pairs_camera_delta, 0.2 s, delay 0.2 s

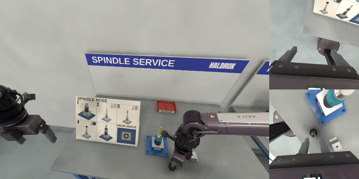R 208 353 543, 0 80 61, 53 -51 67, 32. L -372 193 408, 0 80 60, 100 -2 3, 110. Base. Camera 715, 0 -80 -60

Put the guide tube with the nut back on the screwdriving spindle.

R: position x=+2 y=+24 z=+13 rotation rx=-0.1 ry=-3.2 rz=-2.3 | L: position x=+0 y=+0 z=+0
